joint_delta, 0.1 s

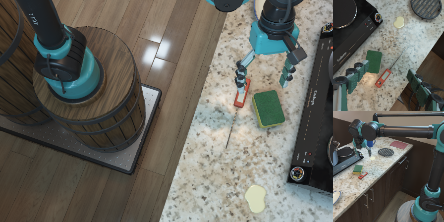R joints -12 4 98 -23 85 -104, 762 -20 181, 17 -35 -92, -89 -46 1, 90. Camera 649 -373 905, -10 29 -95, 95 32 0

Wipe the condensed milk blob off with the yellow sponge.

R493539533527484492500
